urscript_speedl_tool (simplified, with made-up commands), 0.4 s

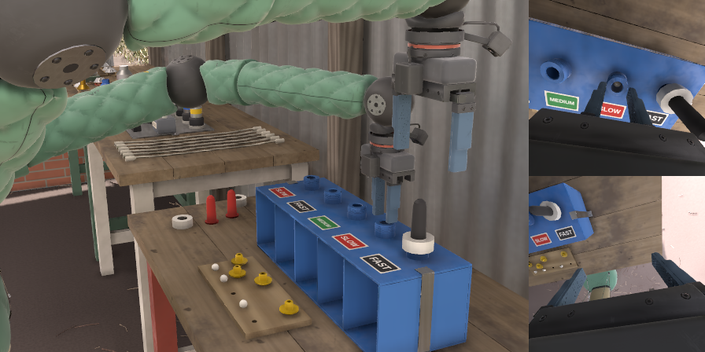R 206 212 794, 0 100 0, 37 0 -93, 110. L 215 415 1113, 0 100 0, 38 0 -93, 35. Base. Camera 611, -1 29 96, 100 2 0

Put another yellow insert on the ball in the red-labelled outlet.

right: speedl(in_tool([-0.002, 0.000, -0.001, 0.00, 0.00, 0.00]), a=5)
right: rq_move(0)
left: speedl(in_tool([-0.128, -0.023, -0.028, 0.00, 0.00, 0.00]), a=5)
left: rq_move(173)
set_base([0.000, 0.000, 0.000])
